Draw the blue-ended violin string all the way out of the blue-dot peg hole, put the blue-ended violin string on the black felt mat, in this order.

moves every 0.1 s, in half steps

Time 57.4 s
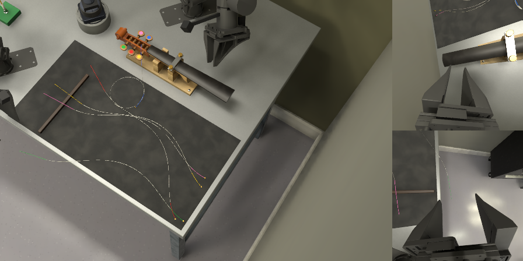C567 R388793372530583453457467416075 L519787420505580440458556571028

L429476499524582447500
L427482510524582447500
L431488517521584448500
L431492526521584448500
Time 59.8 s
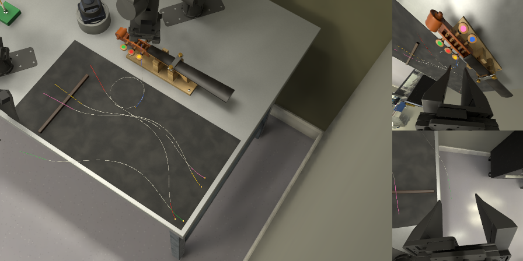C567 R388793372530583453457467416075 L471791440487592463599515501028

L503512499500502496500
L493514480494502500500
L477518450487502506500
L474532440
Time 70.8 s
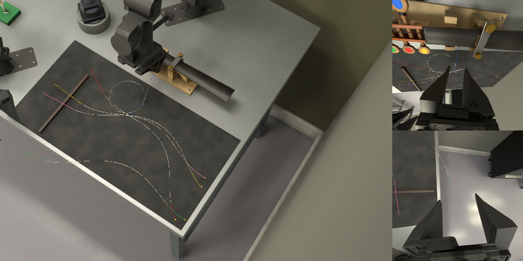C567 R388793372530583453457467416075 L479798421498594467580482443032

L497566492
L496552488
L497536486
L497526486
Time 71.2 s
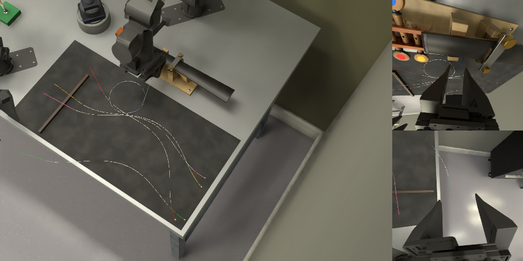C567 R388793372530583453457467416075 L478805421499594467584483449032

hold
hold
L504514495499496497500
hold
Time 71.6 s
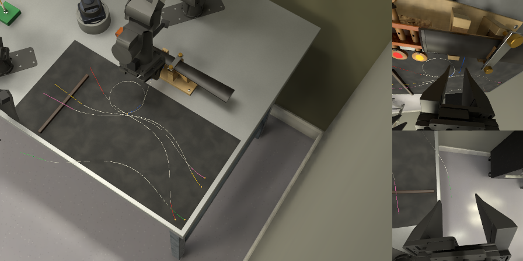C567 R388793372530583453457467416075 L478805419498594465585483450032

L504512500501496496468
hold
hold
hold
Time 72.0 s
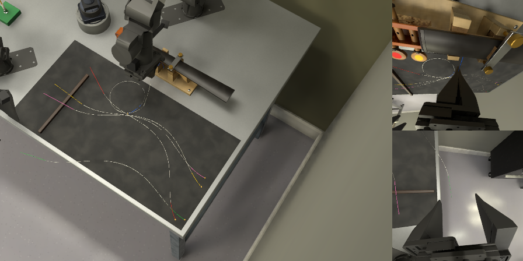C567 R388793372530583453457467416075 L478806419499594465585483450000

L506510502
L508504507507496494500
L510496513512496492500
L510484508
L502468494509498493500
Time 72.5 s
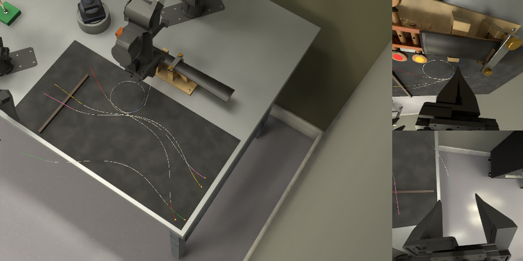C567 R388793372530583453457467416075 L478806420500595468585483450000

L489452470501498498500
L476448452493498501500
L479460457
L487478473
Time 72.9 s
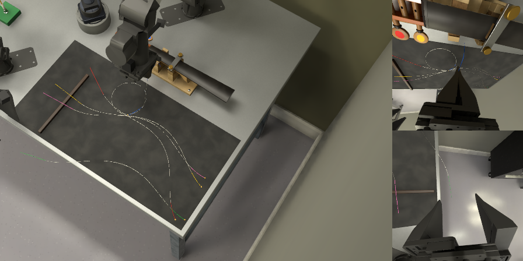C567 R388793372530583453457467416075 L476799416499594466585483450000

hold
hold
hold
hold
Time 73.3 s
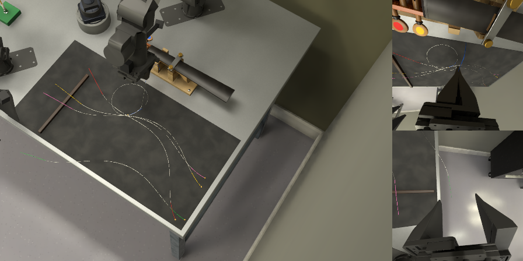C567 R388793372530583453457467416075 L475798414499594465585483450000

L509502484499512491500
L514502471498526484500
L520506456498542478500
L522506444495550474500
